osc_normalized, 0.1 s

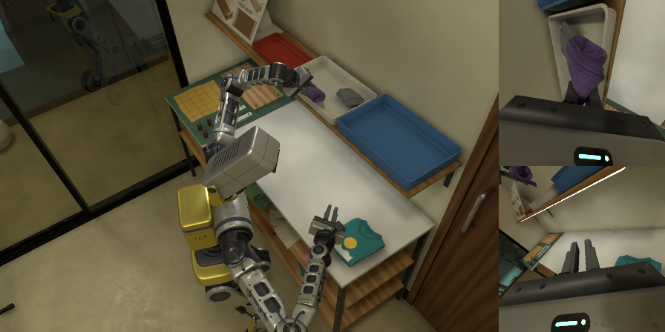R 399 -85 1094, 47 87 -16, 83 -50 -26, 12. L 447 341 1288, 66 25 -71, -73 -2 -69, 12. Base. Camera 88 -870 2331, 4 65 -76, 98 -18 -11

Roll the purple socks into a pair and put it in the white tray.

[0.000, 0.000, 0.000, 0.000, 0.000, 0.000, 0.77, 0.115, 0.027, -0.033, -0.090, 0.033, 0.076, 0.88, 0.000, 0.000, 0.000]
